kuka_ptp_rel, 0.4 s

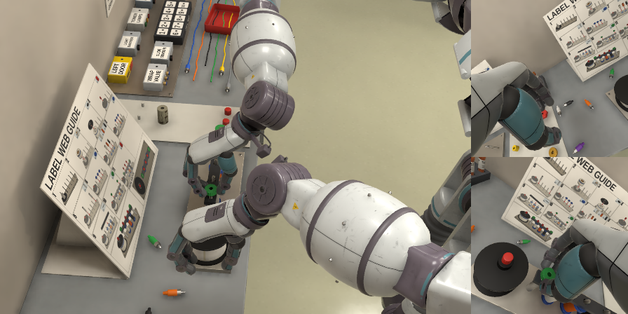R joints 90 20 -101 116 38 -88 101, 566 116 981, 0 0 -100, 100 0 0, 18, tips 21 35 153, 34 73 154, 9 73 154. L joints 85 88 -83 129 55 -57 52, 535 404 1075, 0 -1 -100, -100 -1 0, 44, tips 21 -26 153, 30 -90 155, 6 -90 154. Torso joints 552. Base. Camera 438 1240 2088, 5 -74 -67, -100 -8 2

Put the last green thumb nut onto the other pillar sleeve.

R: PTP_REL {A1 -0.30, A2 -0.06, A3 -0.13, A4 -0.30, A5 -0.31, A6 0.21, A7 -0.04}
R: GRIP(3.5)
L: PTP_REL {A1 -0.02, A2 -0.04, A3 -0.02, A4 -0.08, A5 0.02, A6 0.03, A7 -0.04}
